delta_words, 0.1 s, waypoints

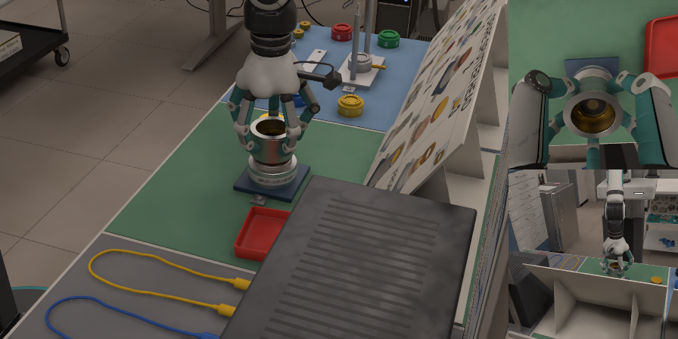R 21 578 933, 0 100 0, -98 0 -19, 62, tips 0 -42 145, 40 -12 146, 23 31 145, -22 30 145, -37 -12 145. Base. Camera 664, -1 57 82, 100 1 0

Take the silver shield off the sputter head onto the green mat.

R right 20 up 40 away 20 ccw 5 close 15t500524490i466510484m482474485r517476486l530509486 B500500500
